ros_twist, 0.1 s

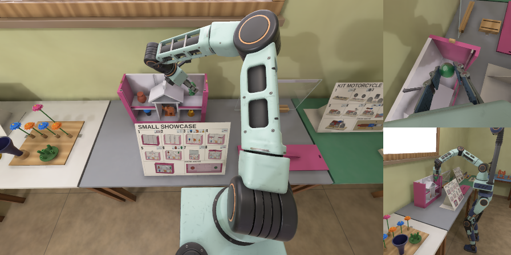R 605 125 270, 33 -49 -81, -83 -56 0, 39. Base. Camera -9 135 810, 56 -1 -83, -1 -100 0

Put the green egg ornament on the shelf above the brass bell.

twist: {linear: {x: 0.037, y: -0.004, z: -0.188}, angular: {x: -0.02, y: -0.05, z: -0.21}}
gripper: {position: 0.030}
cmd_vel: {linear: {x: 0.000, y: 0.000}, angular: {z: 0.00}}
